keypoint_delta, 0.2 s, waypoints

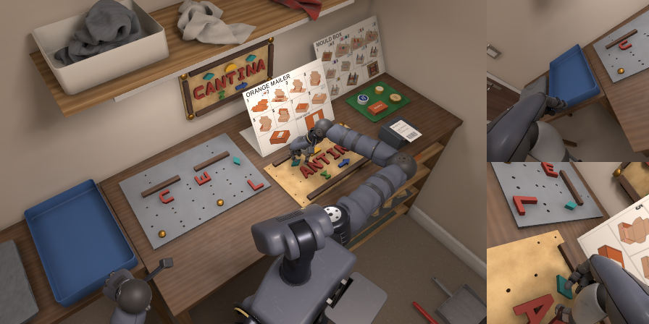R 205 1205 1019, 15 99 -6, -89 16 43, 15, tips 15 24 124, 16 64 123, 6 43 74, -10 40 66, -21 39 60. L -325 994 382, 0 100 0, 74 0 -67, 96, tips 15 12 123, 21 -106 124, 4 -106 125, -13 -107 122, -28 -104 102. Base. Camera 1246, -2 76 65, 100 3 0

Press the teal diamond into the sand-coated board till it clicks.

R502517500512496492501501497t500499501i499512504m500500500l500499500 L501499503499500500499501500 B500500500
